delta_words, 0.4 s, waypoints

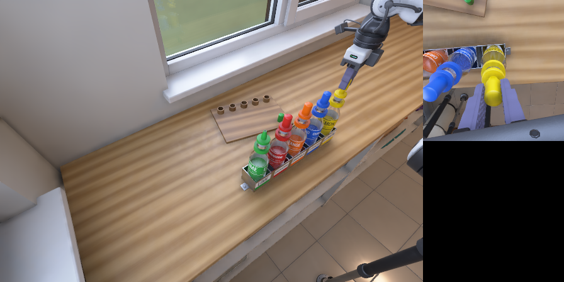R 394 402 562, -1 100 0, 74 1 68, 21. Base. Camera 661, -3 76 65, 100 4 0

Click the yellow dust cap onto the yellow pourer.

R left 1 down 25 tipaway 0 close 21 B500500500
